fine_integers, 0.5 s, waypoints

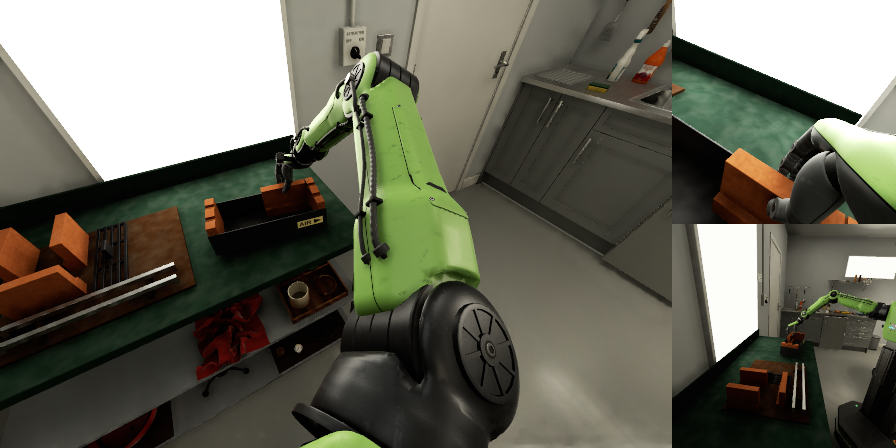R 563 -568 114, 16 19 -97, 85 -52 4, 19, tips 16 30 124, 21 65 126, 4 63 125, -13 61 122. Base. Head -60 45. Camera 91 -72 609, 35 -62 -70, -87 -49 0
56326,-56796,11397,-26456,-14864,-3549,1901,1631,3025,12387,2114,6542,12551,438,6312,12546,-1254,6068,12230,0,0,0,-10535,7807

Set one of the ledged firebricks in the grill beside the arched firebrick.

56360,-57452,11339,-26641,-15019,-3376,393,1560,5954,11171,2075,5269,12151,477,5292,12120,-1188,5496,12031,-3,0,-1,-10533,7808
